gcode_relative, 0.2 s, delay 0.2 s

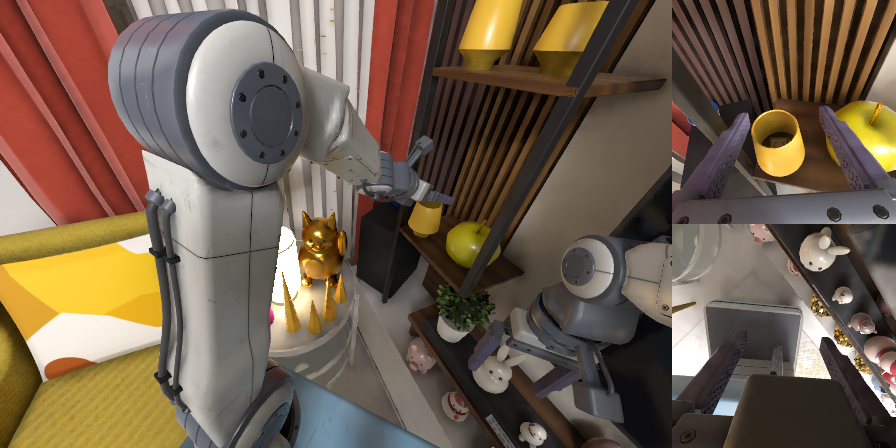R 484 -151 899, 0 0 -100, 0 -100 0, 80. L 798 21 1021, 77 -44 -46, -50 -87 0, 76. Camera 239 35 1317, 72 32 -61, 41 -91 0

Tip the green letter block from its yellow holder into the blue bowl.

T2 G91 G1 X8.0 Y-0.4 Z-18.9 A-0.1 B-0.5 C1.5 S76.0
